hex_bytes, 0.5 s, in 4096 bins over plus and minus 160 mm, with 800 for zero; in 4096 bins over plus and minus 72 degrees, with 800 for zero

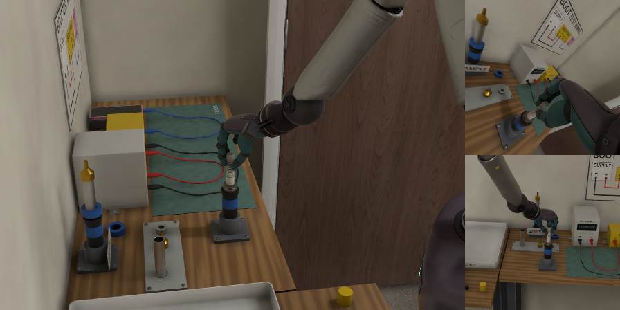R 2 598 1070, -18 97 16, -71 -24 66, 7, tips 14 37 124, 23 57 125, 5 61 124, -10 43 56, -22 42 51. Camera 779, 0 48 88, 100 -1 0

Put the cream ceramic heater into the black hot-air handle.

7FB7F3814800800800FFF8098057FA7FA7EE7F8801810806800800800800800800
